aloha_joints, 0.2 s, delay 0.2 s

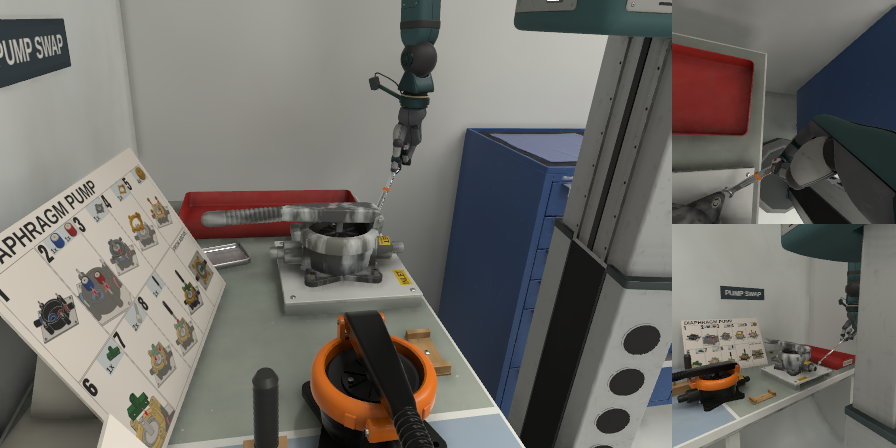R joints 52 65 120 -5 68, 291 -237 179, 30 52 -80, -40 -69 -60, 0, tips 17 44 122, 17 52 124, 7 45 62. Torso joints 979. Base. Camera 455 801 478, -3 -92 -39, -100 2 4
[0.910, 1.142, 2.095, -0.095, 1.183, 0.00, 0.017, 0.044, 0.122, 0.017, 0.052, 0.124, 0.007, 0.045, 0.062, 0.979, 0.000, 0.000, 0.000]

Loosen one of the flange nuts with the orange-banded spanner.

[0.909, 1.139, 2.095, -0.091, 1.183, 0.00, 0.020, 0.069, 0.109, 0.022, 0.026, 0.110, 0.007, 0.045, 0.063, 0.979, 0.000, 0.000, 0.000]
